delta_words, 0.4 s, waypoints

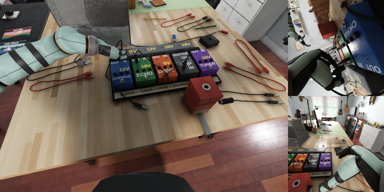R 364 203 257, -62 76 16, 25 0 97, 81, tips 13 -10 103, 18 89 104, 3 90 105. L -84 352 438, 41 51 75, -88 0 48, 4, tips 15 -27 91, 16 -48 92, 5 -38 52. Base. Head -1 44. Camera 473, 0 84 54, 100 0 0

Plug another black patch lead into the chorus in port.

R right 0 tipaway 0 L right 0 tipleft 1 close 4t501493497i501507496m500500500 B500500500
